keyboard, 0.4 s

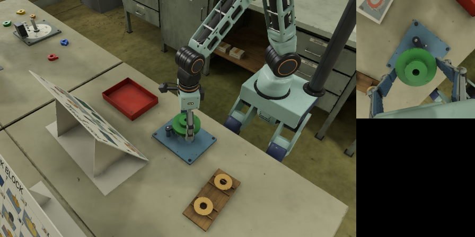R 34 745 648, -1 100 0, -14 0 99, 113. Base. Camera 835, 0 74 67, 100 0 0

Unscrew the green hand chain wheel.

> r1 e38
